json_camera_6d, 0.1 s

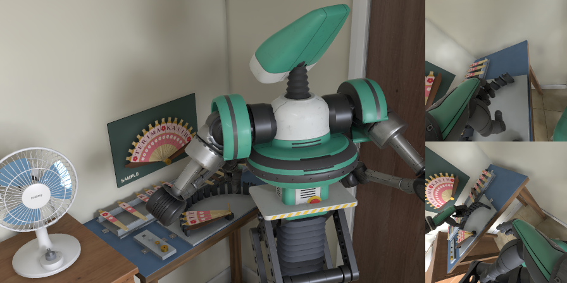R 322 189 1707, -89 41 -20, -15 14 98, 96, tips 15 -12 123, 21 106 124, 4 106 125, -13 107 122, -28 104 102. L 94 182 1812, 4 91 42, -21 42 -89, 18, tips 17 -24 107, 17 -70 108, 6 -44 74, -10 -40 66, -22 -39 59. Base. Camera 1015, -6 -91 -42
{"right": {"position": [0.322, 0.189, 1.707], "rotation": [-0.423, -0.904, 0.058, -0.155, 0.136, 0.979], "gripper": 0.096, "thumb": [0.015, -0.012, 0.123], "index": [0.021, 0.106, 0.124], "middle": [0.004, 0.106, 0.125], "ring": [-0.013, 0.107, 0.122], "little": [-0.028, 0.104, 0.102]}, "left": {"position": [0.094, 0.182, 1.812], "rotation": [0.978, 0.054, -0.202, -0.206, 0.417, -0.885], "gripper": 0.018, "thumb": [0.017, -0.024, 0.107], "index": [0.017, -0.070, 0.108], "middle": [0.006, -0.044, 0.074], "ring": [-0.010, -0.040, 0.066], "little": [-0.022, -0.039, 0.059]}, "base": [0.000, 0.000, 0.000]}

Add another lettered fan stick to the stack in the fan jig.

{"right": {"position": [0.322, 0.189, 1.707], "rotation": [-0.426, -0.903, 0.058, -0.155, 0.136, 0.978], "gripper": 0.096, "thumb": [0.015, -0.012, 0.123], "index": [0.021, 0.106, 0.124], "middle": [0.004, 0.106, 0.125], "ring": [-0.013, 0.107, 0.122], "little": [-0.028, 0.104, 0.102]}, "left": {"position": [0.093, 0.181, 1.815], "rotation": [0.976, 0.057, -0.210, -0.215, 0.416, -0.883], "gripper": 0.018, "thumb": [0.017, -0.024, 0.107], "index": [0.017, -0.070, 0.108], "middle": [0.006, -0.044, 0.073], "ring": [-0.010, -0.040, 0.065], "little": [-0.021, -0.039, 0.059]}, "base": [0.000, 0.000, 0.000]}
